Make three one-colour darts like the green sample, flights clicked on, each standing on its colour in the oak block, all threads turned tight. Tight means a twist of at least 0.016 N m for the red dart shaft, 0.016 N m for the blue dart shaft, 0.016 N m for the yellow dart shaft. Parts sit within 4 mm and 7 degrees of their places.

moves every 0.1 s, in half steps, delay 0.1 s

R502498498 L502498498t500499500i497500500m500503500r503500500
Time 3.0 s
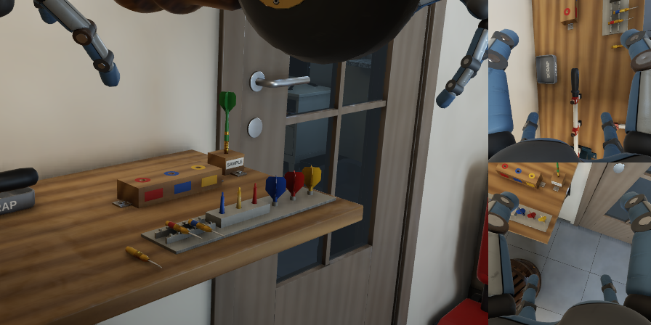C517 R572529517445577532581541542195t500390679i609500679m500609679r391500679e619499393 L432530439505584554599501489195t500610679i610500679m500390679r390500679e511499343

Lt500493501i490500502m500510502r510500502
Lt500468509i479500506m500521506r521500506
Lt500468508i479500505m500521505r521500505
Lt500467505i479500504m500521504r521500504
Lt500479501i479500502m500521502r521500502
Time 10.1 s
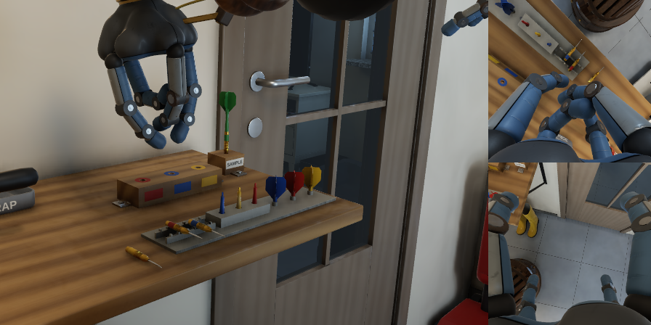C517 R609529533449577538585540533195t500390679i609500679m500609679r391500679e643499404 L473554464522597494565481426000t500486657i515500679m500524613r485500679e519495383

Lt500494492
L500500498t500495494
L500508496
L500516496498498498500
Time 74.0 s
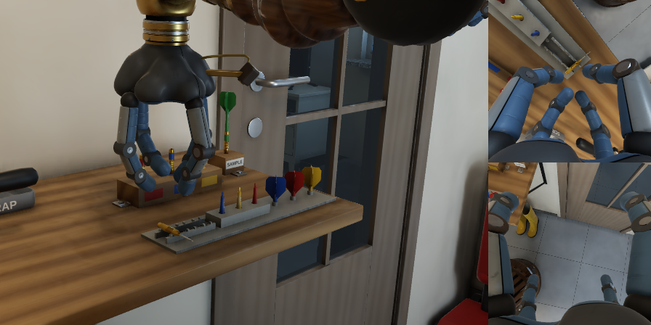C517 R609529533449577538585540533195t500390679i609500679m500609679r391500679e643499404 L473568459500600500571500429024t500542679i527500679m500498662r472500679e530499370

Lm500513486
Lm500512486
Lm500511485
Lm500510485
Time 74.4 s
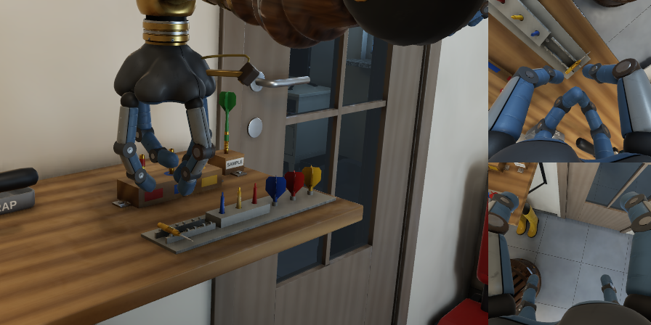C517 R609529533449577538585540533195t500390679i609500679m500609679r391500679e643499404 L473568459500600500571500429008t500542679i527500679m500514645r472500679e530499370

Lm500507492
Lm500508484
Lm500506486
hold
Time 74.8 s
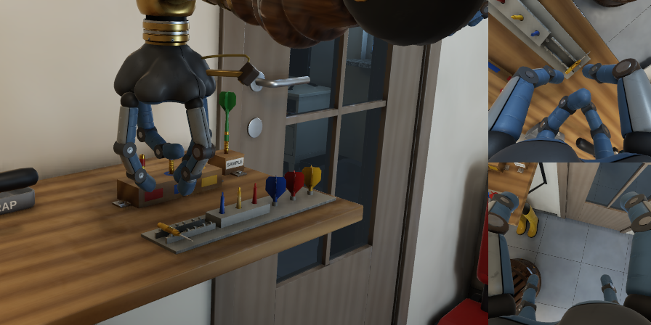C517 R609529533449577538585540533195t500390679i609500679m500609679r391500679e643499404 L473568459500600500571500429000t500542679i527500679m500525629r472500679e530499370

Lm500501492
Lm500500493
Lm500499494
Lm500499495
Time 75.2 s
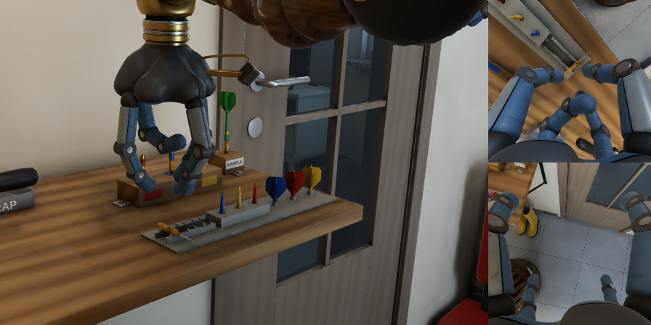C517 R609529533449577538585540533195t500390679i609500679m500609679r391500679e643499404 L473568459500600500571500429000t500542679i527500679m500527617r472500679e530499370

hold
hold
Lt500490504i491500500r509500500
Lt500486501
Lt500479495i491500500r509500500
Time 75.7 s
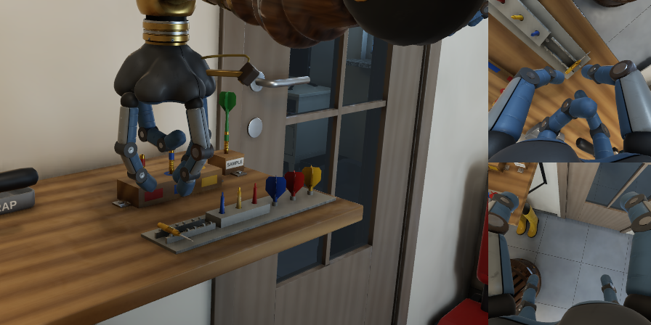C517 R609529533449577538585540533195t500390679i609500679m500609679r391500679e643499404 L473568459500600500571500429000t500537681i523500679m500526613r476500680e530499370

Lt500474490i493500500r507500499
Lt500476490
Lt500478489
Lt500479488
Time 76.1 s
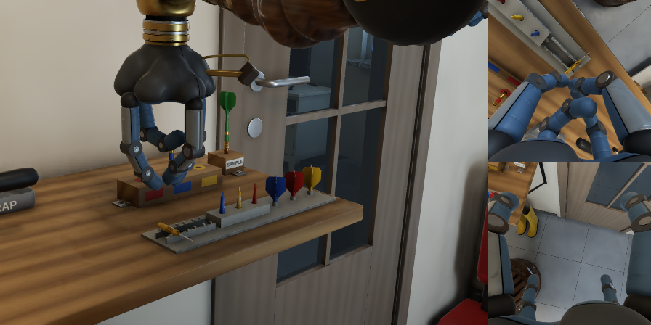C517 R609529533449577538585540533195t500390679i609500679m500609679r391500679e643499404 L473568459500600500571500429000t500504669i515500679m500526613r484500679e530499371

Lt500480487
Lt500483486
Lt500489489
Lt500492491
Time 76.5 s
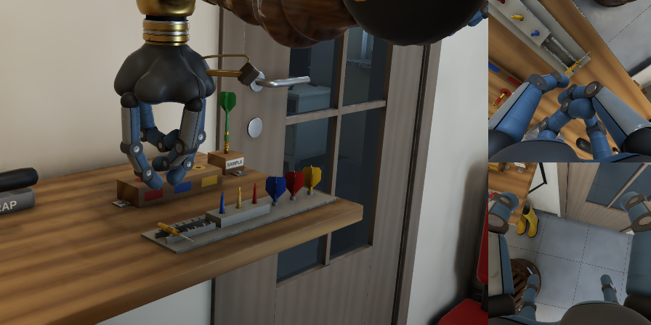C517 R609529533449577538585540533195t500390679i609500679m500609679r391500679e643499404 L473568459500600500571500429000t500484656i515500679m500523612r485500679e530499371

Lt500494492
hold
L500502498498500498500
L500506500494500494500
L496512502492500488500
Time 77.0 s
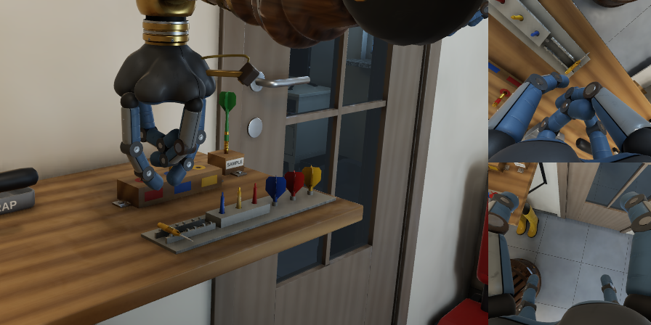C517 R609529533449577538585540533195t500390679i609500679m500609679r391500679e643499404 L473568459500600500571499429000t500482652i515500679m500523612r485500679e529499371

L494516504490500484500
L494520504486500482500t500496497
L494522506486502482500
L492520504488502482500t500497498e451482547
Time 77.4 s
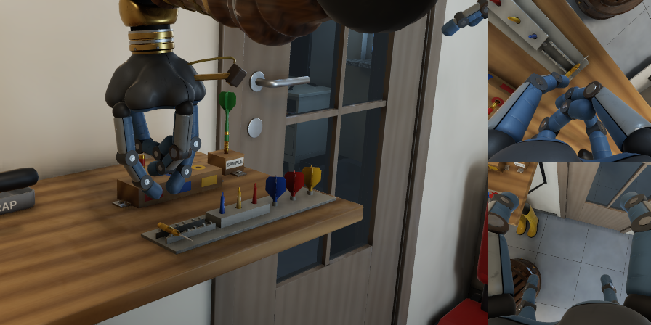C517 R609529533449577538585540533195t500390679i609500679m500609679r391500679e643499405 L473572460512599491570486430000t500482652i515500679m500524612r485500679e523497379

L494516504488500482500t500497498
L494512500490500488500t500496497
L500506500494500492500t500495494
L502502500t500495493
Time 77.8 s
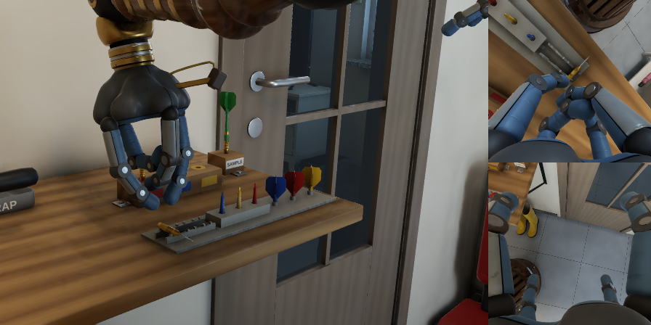C517 R609529533449577538585540533195t500390679i609500679m500609679r391500679e643499404 L472576461524596482567471431000t500483654i515500679m500523612r485500679e515493388

hold
L502498498
hold
L502500496t500498497m500502499
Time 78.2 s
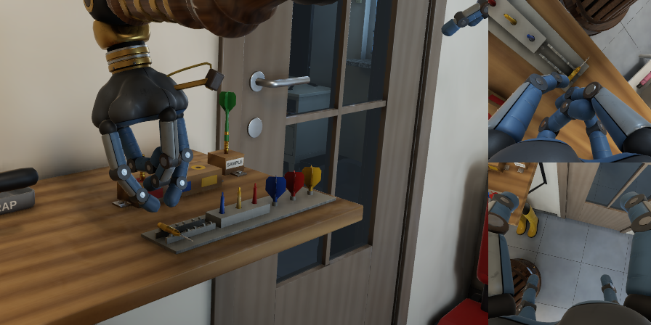C517 R609529533449577538585540533195t500390679i609500679m500609679r391500679e643499404 L472576461525595481566469432000t500482651i515500679m500523612r485500679e513493389

L504504492
L508510488t500497497
L514516484t500496496
L514520484
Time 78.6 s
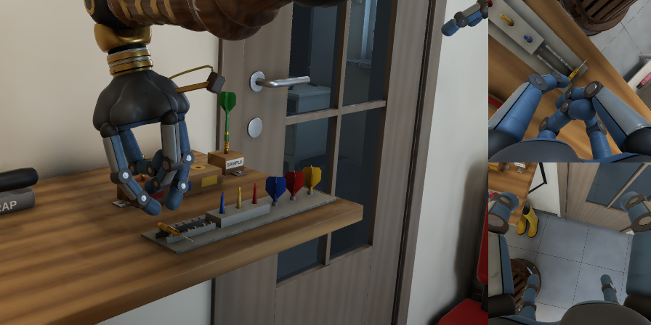C517 R609529533449577538585540533195t500390679i609500679m500609679r391500679e643499404 L473578459525595481566469432000t500482651i515500679m500524611r485500679e514493388

L510520488
L506520494
L502516498
L500514498t500498497
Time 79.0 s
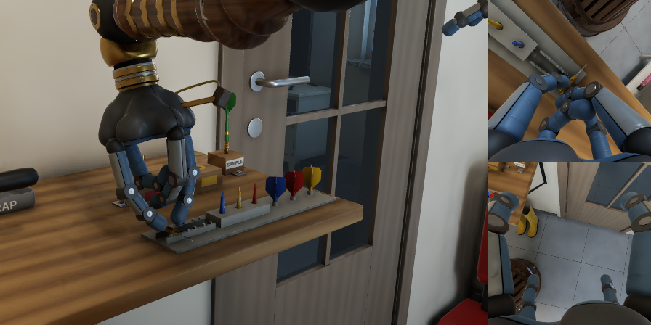C517 R609529533449577538585540533195t500390679i609500679m500609679r391500679e643499404 L475582457525595481566469432000t500482651i515500679m500524611r485500679e516494387

L500510498t500498498
L502506498
L502502498t500497497
hold
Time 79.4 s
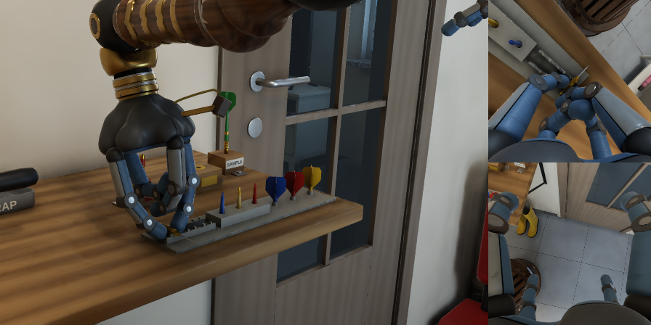C517 R609529533449577538585540533195t500390679i609500679m500609679r391500679e643499404 L475585457525595481566469432000t500482650i515500679m500523611r485500679e515494387

hold
Li498500500r502500500
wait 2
Lt500496496i498500499r502500500
hold
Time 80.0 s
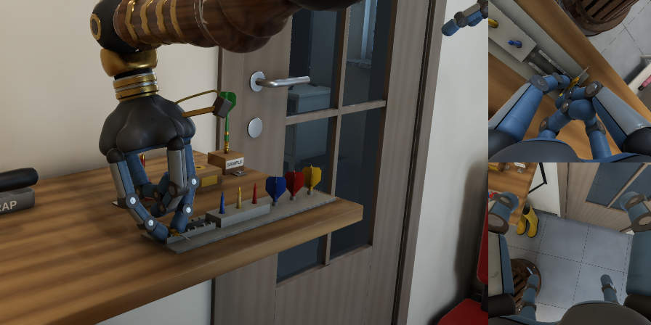C517 R609529533449577538585540533195t500390679i609500679m500609679r391500679e643499404 L475585457525595481566469432000t500482650i513500679m500524611r486500679e515494387

Li498501500
Li498501500r502501500
Lt500498498
Li496500498
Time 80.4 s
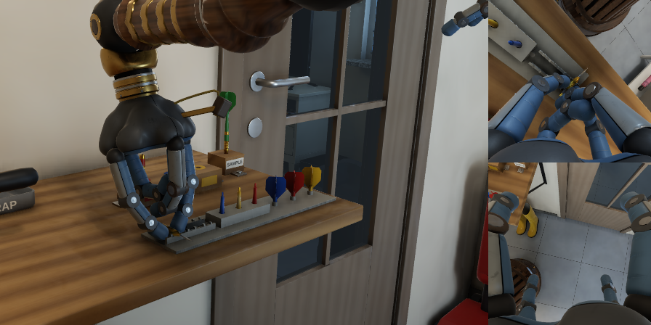C517 R609529533449577538585540533195t500390679i609500679m500609679r391500679e643499404 L475585457525595481566469432000t500482650i513500680m500523611r487500680e515494387

Lr503500499
Li496499498r504500498
Li496499498
hold
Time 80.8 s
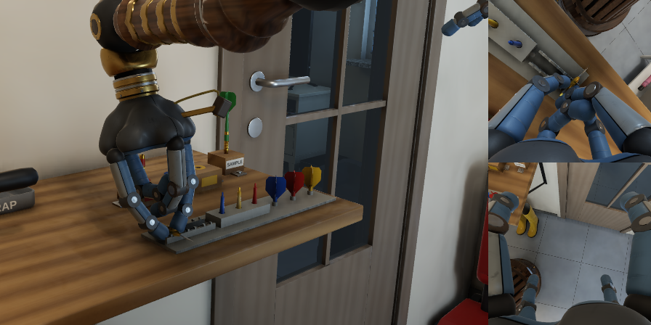C517 R609529533449577538585540533195t500390679i609500679m500609679r391500679e643499404 L475585457525595481566469432000t500482650i512500680m500524611r487500680e515494387

L500494498
L500490498
L502482498
L502476498
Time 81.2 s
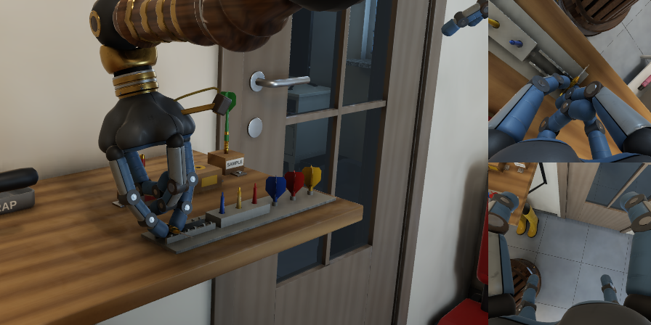C517 R609529533449577538585540533195t500390679i609500679m500609679r391500679e643499404 L475584457525595481566469432000t500482651i512500680m500524611r487500680e516494387

L502474498
L500478498
L500486498
hold
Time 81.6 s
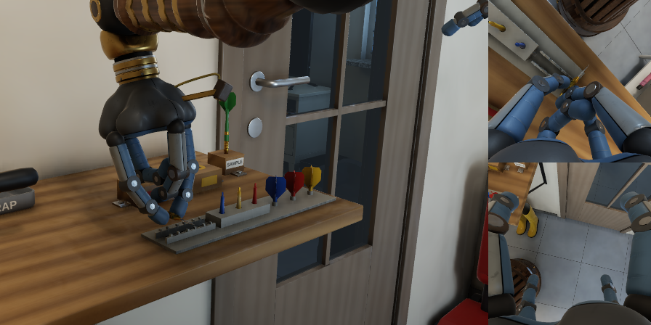C517 R609529533449577538585540533195t500390679i609500679m500609679r391500679e643499404 L475579457525595482566469432000t500483651i512500680m500524611r487500680e516494386

hold
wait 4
L502498500
hold
L502498498
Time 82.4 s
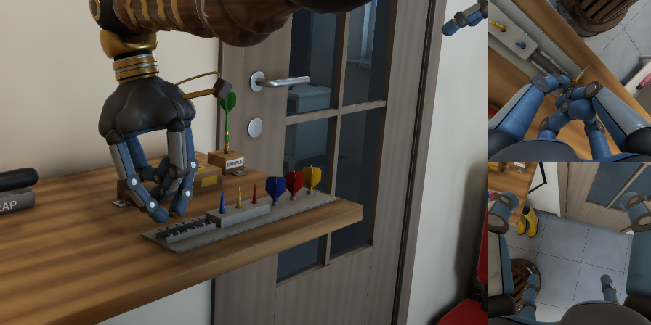C517 R609529533449577538585540533195t500390679i609500679m500609679r391500679e643499404 L475579457525595481566469432000t500482651i512500680m500524611r487500680e516494386

hold
hold
L502490506506500504500
L506480516510500510500
L512466530516500518500
